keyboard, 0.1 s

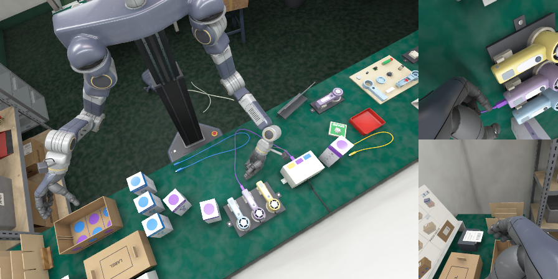R -597 719 112, 26 71 -66, -93 0 -36, 93, tips 15 -7 124, 21 101 125, 3 100 125, -13 101 122, -27 98 106. L 56 1028 290, -71 17 -69, -19 -98 -4, 12, tips 15 -27 125, 15 -65 125, 6 -43 74, -10 -40 66, -21 -39 60. Base. Camera 1111, -11 90 43, 99 12 0

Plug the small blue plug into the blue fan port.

L> a11 r5 s2 i2 e1 l3 x1
